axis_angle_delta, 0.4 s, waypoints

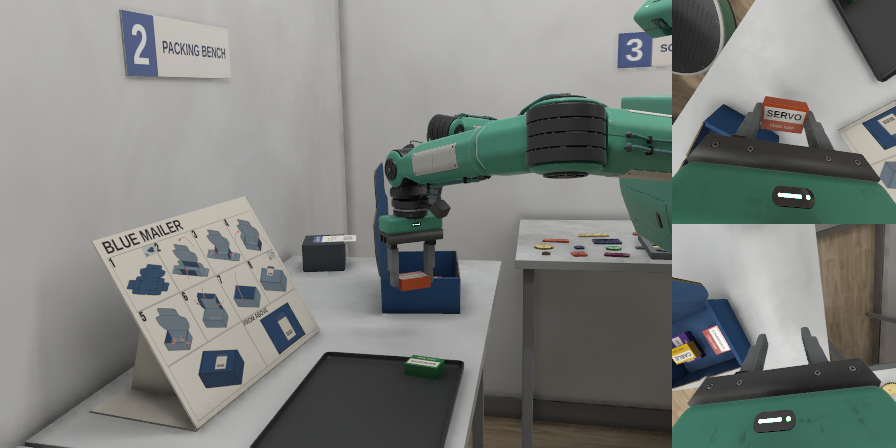R 554 -331 152, 18 -2 -98, -24 -97 -3, 50. L 618 150 108, 0 0 -100, 91 41 1, 59. Base. Camera 641 1388 449, 9 -98 -19, -100 -9 -4

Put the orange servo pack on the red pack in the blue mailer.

right position: 0.0 0.0 0.0
left position: -3.3 -15.5 1.0; rotation: -0.02 0.00 -1.00 18.0; gripper: 4.9
base: 0.0 0.0 0.0
